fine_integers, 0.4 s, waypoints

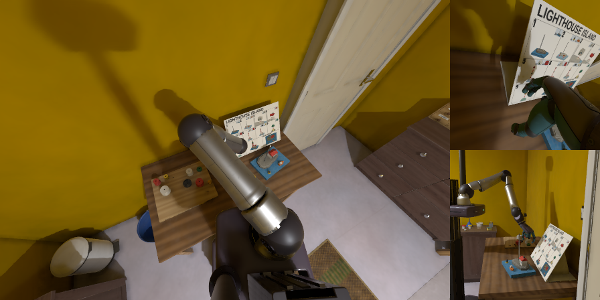R 542 65 933, -7 11 -99, 96 -28 -10, 69, tips 15 5 124, 24 89 126, 6 89 125, -10 41 66, -22 39 59. Base. Camera 14 152 1752, 56 -3 -83, -5 -100 0
54174,6507,93344,-24100,-18014,-145,6859,1536,502,12435,2385,8855,12561,644,8867,12543,-992,4056,6560,-2156,3870,5917,0,0,0

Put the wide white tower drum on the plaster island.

47591,22619,91277,-27039,-12434,-1983,6857,1544,511,12437,2376,8896,12543,642,8884,12545,-996,4064,6553,-2101,3886,5834,-6,0,0
